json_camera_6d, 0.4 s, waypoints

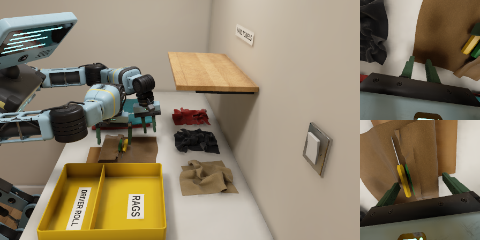R -265 85 1322, -6 91 40, -99 -2 -12, 110. L -131 42 1421, 8 91 42, -99 12 -6, 30. Base. Camera 661, 5 -92 -40
{"right": {"position": [-0.265, 0.085, 1.322], "rotation": [0.107, 0.409, -0.906, -0.992, -0.016, -0.124], "gripper": 0.110}, "left": {"position": [-0.131, 0.042, 1.421], "rotation": [0.105, 0.408, -0.907, -0.991, 0.118, -0.061], "gripper": 0.030}, "base": [0.000, 0.000, 0.000]}

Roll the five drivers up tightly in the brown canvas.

{"right": {"position": [-0.265, 0.100, 1.329], "rotation": [0.106, 0.410, -0.906, -0.992, -0.015, -0.123], "gripper": 0.110}, "left": {"position": [-0.131, 0.042, 1.421], "rotation": [0.105, 0.407, -0.908, -0.991, 0.118, -0.062], "gripper": 0.030}, "base": [0.000, 0.000, 0.000]}
